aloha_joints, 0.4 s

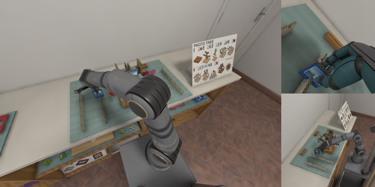R joints -33 14 -3 100 -30 36 50, 504 215 89, 0 0 -100, 100 0 0, 16, tips 12 25 105, 18 54 106, 3 54 105. Torso joints 410. Base. Head -23 51. Camera 10 129 577, 58 -25 -78, -39 -92 0
[-0.578, 0.249, -0.048, 1.753, -0.517, 0.632, 0.875, 0.20, 0.012, 0.025, 0.105, 0.018, 0.054, 0.106, 0.003, 0.054, 0.105, 0.410, 0.000, 0.000, 0.000, -0.405, 0.888]

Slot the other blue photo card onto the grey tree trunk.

[-0.584, 0.264, -0.057, 1.776, -0.540, 0.596, 0.905, 0.21, 0.012, 0.025, 0.105, 0.018, 0.054, 0.106, 0.003, 0.055, 0.105, 0.410, 0.000, 0.000, 0.000, -0.403, 0.887]
